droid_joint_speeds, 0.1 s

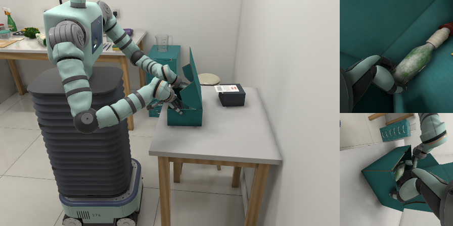R joints 18 38 -20 113 71 -68 -45, 473 -174 814, 55 -5 -83, 8 100 0, 4, tips 12 29 104, 15 45 105, 4 47 105. L joints 40 13 -50 86 13 -88 96, 533 16 765, 22 0 -97, -97 -9 -22, 39, tips 13 -13 104, 18 -64 105, 3 -64 105. Torso joints 241. Base. Camera 445 -1207 1420, -2 86 -51, 100 1 -1

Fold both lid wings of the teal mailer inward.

[0.00, 0.00, 0.00, 0.00, 0.00, 0.00, 0.00, 1.00, 0.000, 0.000, 0.000, 0.000, 0.000, 0.000, 0.000, 0.000, 0.000, 0.04, -0.03, 0.02, -0.05, 0.01, 0.00, -0.02, 0.71, 0.000, 0.000, 0.000, 0.000, 0.000, 0.000, 0.000, 0.000, 0.000, 0.000, 0.000, 0.000, 0.00]
